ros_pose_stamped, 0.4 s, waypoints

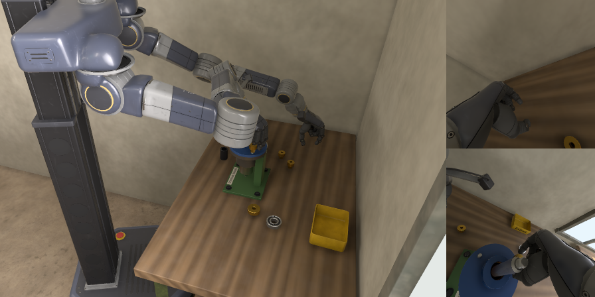R 464 -80 192, 0 0 -100, 73 -68 0, 18, tips 15 24 124, 15 69 126, 6 44 74, -10 40 66, -21 39 59. L 719 73 78, 0 0 -100, -100 0 0, 21, tips 15 -21 124, 15 -73 126, 6 -43 74, -10 -40 66, -21 -39 59. Base. Camera 248 -970 821, 11 81 -58, 99 -12 2
right_pose: {position: {x: 0.4639, y: -0.0805, z: 0.1917}, orientation: {x: 0.916, y: 0.401, z: -0.001, w: 0.000}}
right_gripper: {position: 0.0176}
right_thumb: {thumb_x: 0.0154, thumb_y: 0.0241, thumb_z: 0.1238}
right_index: {index_x: 0.0152, index_y: 0.0695, index_z: 0.1256}
right_middle: {middle_x: 0.0062, middle_y: 0.0438, middle_z: 0.0743}
right_ring: {ring_x: -0.0096, ring_y: 0.0402, ring_z: 0.0657}
right_little: {little_x: -0.0212, little_y: 0.0385, little_z: 0.0591}
left_pose: {position: {x: 0.7193, y: 0.0733, z: 0.0780}, orientation: {x: -0.708, y: 0.707, z: -0.001, w: 0.000}}
left_gripper: {position: 0.0213}
left_thumb: {thumb_x: 0.0148, thumb_y: -0.0215, thumb_z: 0.1241}
left_index: {index_x: 0.0152, index_y: -0.0726, index_z: 0.1257}
left_middle: {middle_x: 0.0063, middle_y: -0.0430, middle_z: 0.0737}
left_ring: {ring_x: -0.0102, ring_y: -0.0400, ring_z: 0.0663}
left_little: {little_x: -0.0211, little_y: -0.0392, little_z: 0.0591}
base: {forward: 0.0000, left: 0.0000, turn_left: 0.000}

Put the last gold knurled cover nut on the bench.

right_pose: {position: {x: 0.4636, y: -0.0810, z: 0.1912}, orientation: {x: 0.914, y: 0.405, z: -0.001, w: 0.000}}
right_gripper: {position: 0.0131}
right_thumb: {thumb_x: 0.0143, thumb_y: 0.0237, thumb_z: 0.1245}
right_index: {index_x: 0.0153, index_y: 0.0617, index_z: 0.1257}
right_middle: {middle_x: 0.0061, middle_y: 0.0440, middle_z: 0.0744}
right_little: {little_x: -0.0210, little_y: 0.0386, little_z: 0.0592}
left_pose: {position: {x: 0.7192, y: 0.0732, z: 0.0781}, orientation: {x: -0.708, y: 0.707, z: -0.001, w: 0.000}}
left_gripper: {position: 0.0215}
left_thumb: {thumb_x: 0.0149, thumb_y: -0.0207, thumb_z: 0.1241}
left_index: {index_x: 0.0151, index_y: -0.0725, index_z: 0.1257}
left_middle: {middle_x: 0.0066, middle_y: -0.0435, middle_z: 0.0741}
left_ring: {ring_x: -0.0103, ring_y: -0.0399, ring_z: 0.0663}
left_little: {little_x: -0.0207, little_y: -0.0392, little_z: 0.0592}
base: {forward: 0.0000, left: 0.0001, turn_left: 0.000}
